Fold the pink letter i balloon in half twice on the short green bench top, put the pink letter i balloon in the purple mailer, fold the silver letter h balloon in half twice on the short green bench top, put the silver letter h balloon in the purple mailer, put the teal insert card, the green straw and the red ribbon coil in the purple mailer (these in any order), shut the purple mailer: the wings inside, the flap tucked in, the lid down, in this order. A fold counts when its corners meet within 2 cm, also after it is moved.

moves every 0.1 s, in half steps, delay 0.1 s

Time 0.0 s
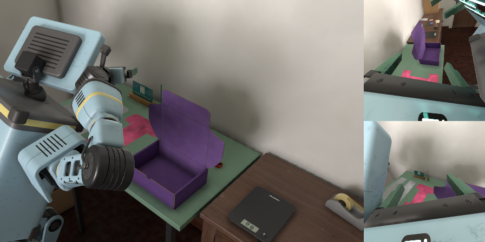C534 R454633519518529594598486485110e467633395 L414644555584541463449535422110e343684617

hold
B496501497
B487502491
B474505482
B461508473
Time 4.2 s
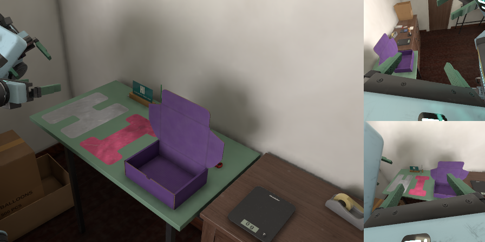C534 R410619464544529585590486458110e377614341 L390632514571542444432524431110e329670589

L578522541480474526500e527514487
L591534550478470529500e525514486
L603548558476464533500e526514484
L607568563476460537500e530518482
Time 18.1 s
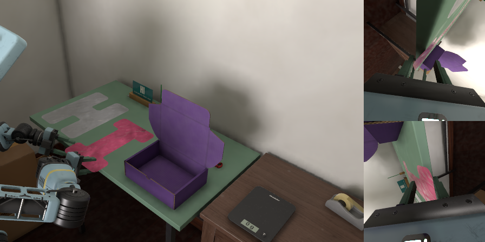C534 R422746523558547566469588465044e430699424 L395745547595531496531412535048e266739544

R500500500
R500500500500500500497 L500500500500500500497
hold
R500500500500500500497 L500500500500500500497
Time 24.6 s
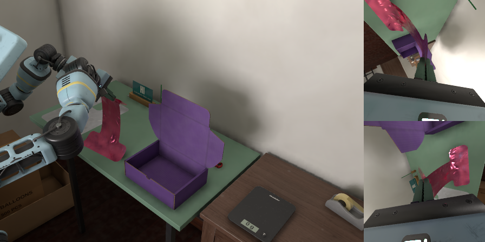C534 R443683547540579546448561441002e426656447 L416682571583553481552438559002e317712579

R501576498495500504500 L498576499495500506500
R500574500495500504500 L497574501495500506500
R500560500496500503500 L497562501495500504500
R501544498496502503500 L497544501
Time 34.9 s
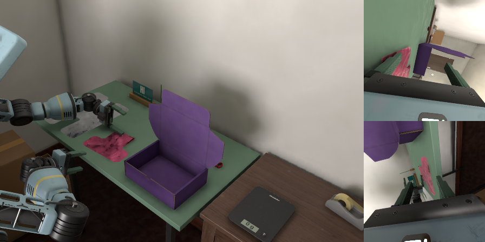C534 R416733512563533571478595476060e430704414 L447730578582517446514401491110e335714568

R499530502516500486500e488526498 L487504486500502500500
R499532502515500485500 L477502475500506500500
R502532501514500487500 L467502465499508502500e461530498
R500532500515500488500 L462502460499508502500
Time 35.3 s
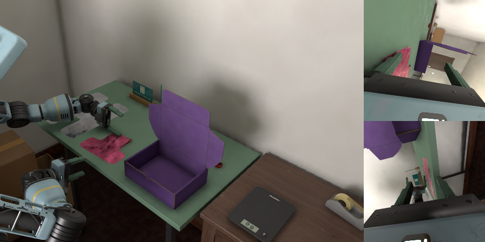C534 R416740512565519573487598485060e427710413 L443730573581517443514401490110e329719568

R500530500515500488500 L461502457502508501500
R500526500513500489500 L461500457500508500500
R500520500509500491500 L464500461500508500500
R500514500507500495500 L471500469500506500500
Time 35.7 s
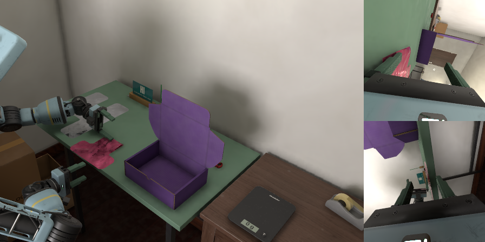C534 R416746512567506574496600495060e423715413 L434730563577517439513401489110e320724568

R500510500505498496500 L482500479500504500500
R504506505 L491500491
R510502512 L497500496
R517500520
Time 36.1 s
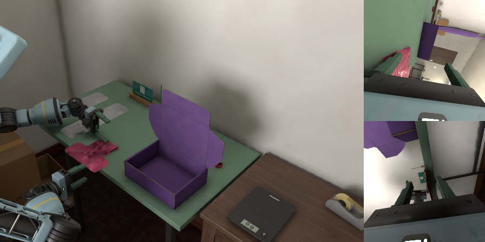C534 R417747513566504575498600497060e423716414 L432730561576517438513401489110e317725568

R521500525e502492517
R525500526e503490520
R523500525e502492517
R517500520e500496513
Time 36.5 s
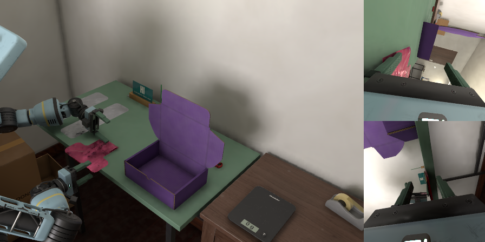C534 R422747519566504575498600497060e423714417 L432730561576517438513401489110e317725568

R511498513e500498509
R508500506e500498504
Re501500503
hold
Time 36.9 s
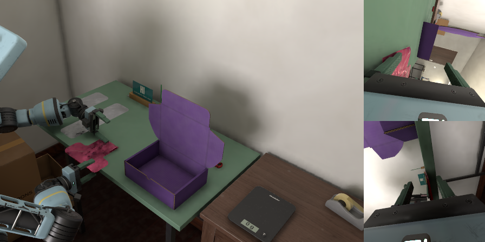C534 R424747520566504575498600497060e423714418 L432730561576517438513401489110e317725568

R498500499500500500497
hold
R500500500500500500497
hold
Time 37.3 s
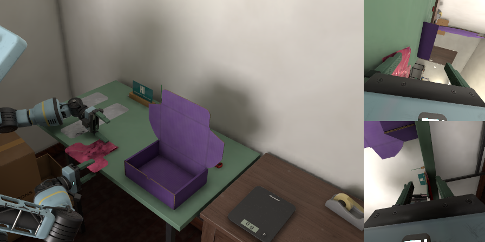C534 R424746520566504575498600497054e423714418 L432730561576517438513401489110e317725568

R500500500500500500497
hold
R500500500500500500497
hold
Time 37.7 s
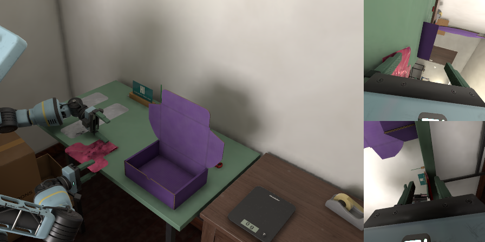C534 R424746520566504575498600497048e423714418 L432730561576517438513401489110e317725568

R500500500500500500497
hold
R500500500500500500497
hold
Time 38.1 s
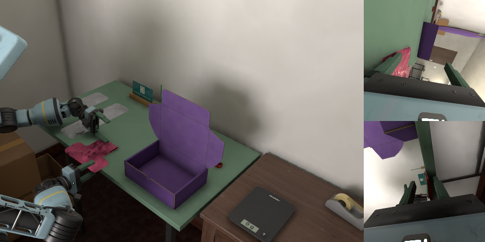C534 R424746520566504575498600497042e423714418 L432730561576517438513401489110e317725568

R500500500500500500497
hold
R500500500500500500497
hold
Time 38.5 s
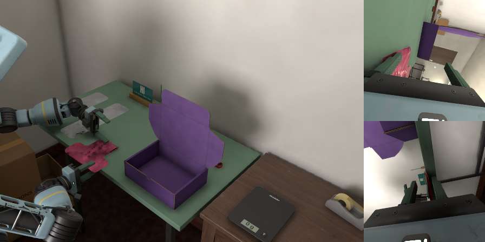C534 R424746520566504575498600497036e423714418 L432730561576517438513401489110e317725568

R500500500500500500497
hold
R500500500500500500497
hold
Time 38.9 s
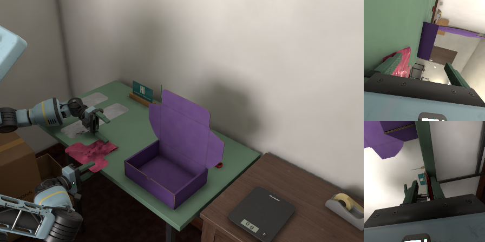C534 R424746520566504575498600497030e423714418 L432730561576517438513401489110e317725568

R500500500500500500497
hold
R500500500500500500497
hold
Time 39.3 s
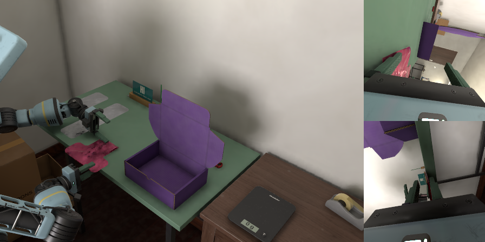C534 R424746520566504575498600497024e423714418 L432730561576517438513401489110e317725568

R500500500500500500497
hold
R500500500500500500497
hold
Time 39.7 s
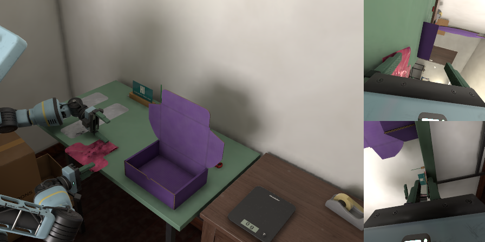C534 R424746520566504575498600497018e423714418 L432730561576517438513401489110e317725568

R500500500500500500497
hold
R500500500500500500497
hold
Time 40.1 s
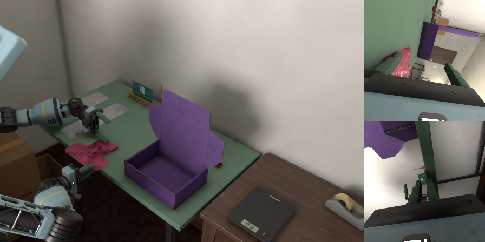C534 R424746520566504575498600497012e423714418 L432730561576517438513401489110e317725568

R500500500500500500497
hold
R500500500500500500497
hold
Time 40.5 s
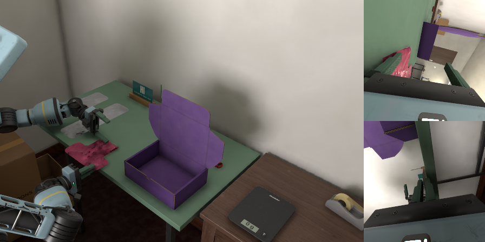C534 R424746520566504575498600497002e423714418 L432730561576517438513401489110e317725568

hold
hold
L500502500
L500504500
L500504500
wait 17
R499490502490500488500
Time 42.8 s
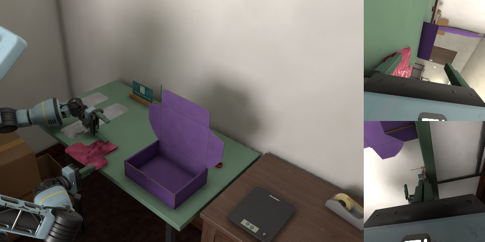C534 R424746520566504575498600497002e423714418 L432731561576517438513401489109e317725568

R499480502481500476500
R497474501478500473500
R496474503478502473500e511474517
R495476504477502475500e509472521
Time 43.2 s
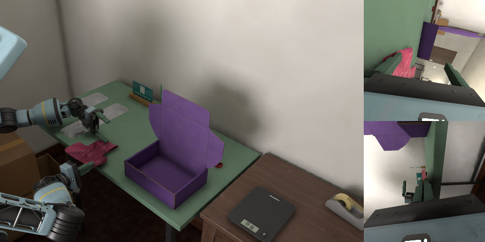C534 R423741521567503574519596479002e425710421 L432731561576517438513401489110e317725568

R495476504475502474500e509474518
R495476504476500472500e509476518
R493476505478500473500e508476520
R492476507478502473500
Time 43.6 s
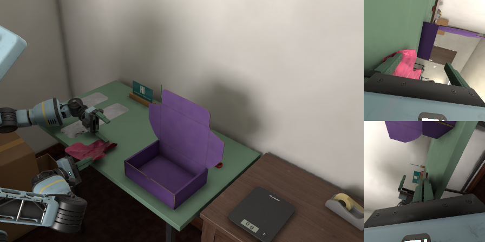C534 R421735522568503574537585463002e427704425 L432731561576516438513401490109e317725568

R491478509478502473500
R489480508477500475500
R489478508475500474500
R488480510476502472500e500472530
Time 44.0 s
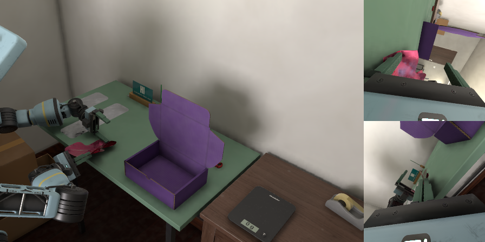C534 R419731524568503573551570450002e428699430 L432730561576516438513401490109e317725568

R487482511478502473500e499472533 L499506502502500501500
R486482510478500473500
R486482510478500473500
R485484512478500473500
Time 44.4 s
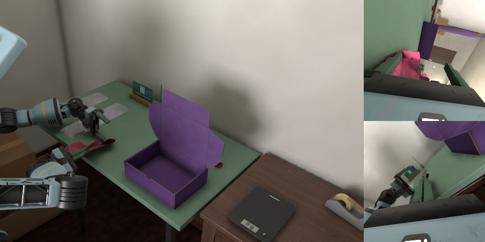C534 R416727527568502573563548440002e427693437 L432730561576516437513401490109e317725568

R485486512478502473500
R485486512478502473500
R485486512478500473500
R484486514476500472500e489472535 L501506503
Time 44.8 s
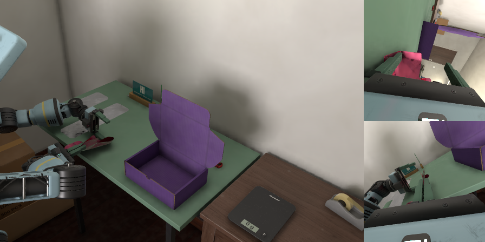C534 R413724530569501573571520433002e426689443 L432730561576516437513401490109e317725568

R484488514478502473500e486472536
R483490516478500473500
R484494514478500473500
R484496514476500472500
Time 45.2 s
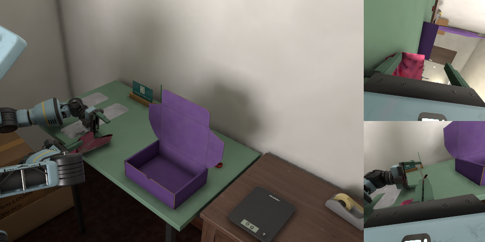C534 R409722533569499573572492431002e422684450 L432731561576517437513401490109e317725568

R481496515477500475500
R483498516477502475500e483494525
R483500516478502473500e485506517
R480500517478500473500e487514511
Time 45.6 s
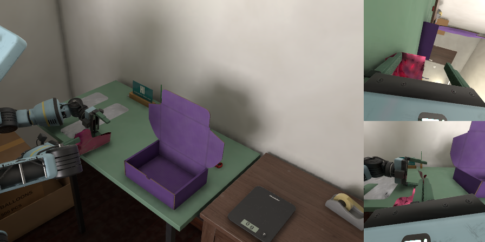C534 R405722537569498572568466435002e419682455 L432731561576517438513401490109e317725568

R480502517475500474500e488516510
R480506517475500474500e486518510
R483508516478500473500e486516509
R483510516478500473500e486518509
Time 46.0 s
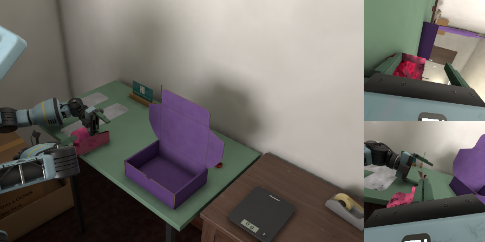C534 R401723540569498573558442443002e416686458 L432731561576517438513401490109e317725568

R481510515478500473500e485520508
R484514514477500475500e486520506
R484516514475500474500e486520506
R484520514476500472500e483524507
